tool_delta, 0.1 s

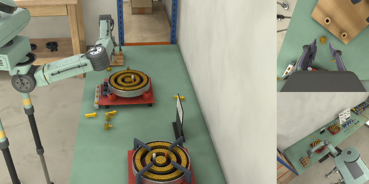R -193 934 1745, 0 100 0, 78 1 63, 40. Base. Camera 1005, -1 56 83, 100 1 0

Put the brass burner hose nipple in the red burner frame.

R500500504500500500500 B500500500
